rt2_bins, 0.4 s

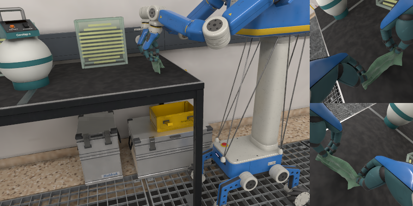R 521 -219 932, -46 13 -88, 89 1 -46, 0, tips 15 44 122, 20 57 124, 4 54 123. L 524 -88 932, -45 -14 -88, -89 5 45, 0, tips 17 -42 123, 22 -55 125, 5 -54 123. Base. Camera 818 1095 1172, -21 -90 -37, -97 25 -6

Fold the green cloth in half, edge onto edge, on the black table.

0 131 128 105 128 122 128 255 128 128 128 128 128 128 128 128 128 131 128 105 127 125 128 255 128 128 128 128 128 128 128 128 128 128 128 128
